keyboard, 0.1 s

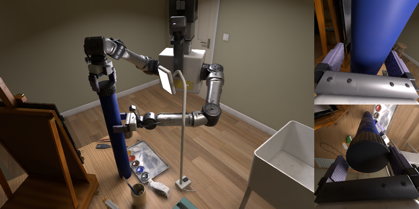R -258 366 755, 0 100 0, 53 0 85, 94. L -237 594 755, -100 0 -3, -3 0 100, 94. Camera 1032, -2 54 84, 100 4 0

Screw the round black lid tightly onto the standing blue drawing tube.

R> d3 r12 w10 L> d18 f1 w2
